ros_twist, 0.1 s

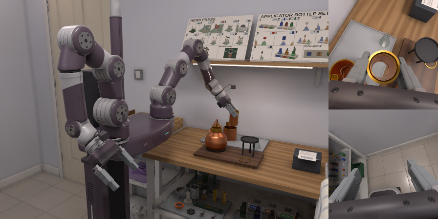R 211 -305 186, 72 15 -68, 0 -97 -22, 94. L 306 609 208, 63 16 -76, 23 -97 -1, 54. Base. Camera 723 -923 591, -49 84 -23, 86 51 0

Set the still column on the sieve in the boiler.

right_twist: {linear: {x: 0.000, y: 0.000, z: 0.000}, angular: {x: 0.00, y: 0.00, z: 0.00}}
right_gripper: {position: 0.094}
left_twist: {linear: {x: -0.098, y: -0.176, z: 0.094}, angular: {x: 0.00, y: 0.00, z: 0.21}}
left_gripper: {position: 0.046}
cmd_vel: {linear: {x: 0.000, y: 0.000}, angular: {z: 0.00}}
